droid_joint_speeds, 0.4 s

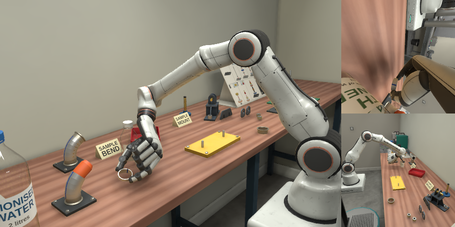R joints -11 31 91 12 106 116, 551 303 53, 16 81 -57, -96 -1 -27, 24, tips 21 35 176, 21 98 178, 9 63 90, -14 59 81, -31 59 74. Torso joints 506. Base. Camera -172 864 525, 65 -70 -29, -74 -67 -4

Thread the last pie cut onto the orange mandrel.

[-0.17, 0.03, -0.40, -0.56, 0.17, -0.63, 0.93, 0.000, 0.000, 0.000, 0.000, 0.000, 0.000, 0.000, 0.003, -0.002, 0.001, 0.004, -0.004, -0.001, 0.002, -0.002, 0.000, 0.000, 0.000, 0.000]
